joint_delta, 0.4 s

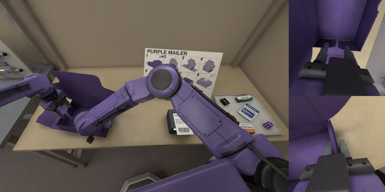R joints 101 -15 55 82 -73 -90 155, 477 72 31, 46 -29 -84, -49 -87 3, 26. L joints 111 45 50 85 -49 -79 -66, 565 291 82, 0 -1 -100, -86 51 -1, 53. Torso joints 733. Base. Head -16 52. Camera 121 -22 642, 59 -17 -79, -27 -96 0

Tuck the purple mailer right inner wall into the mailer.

R498498499495500500498497 L491499500495496508495501 B500500500 E501500
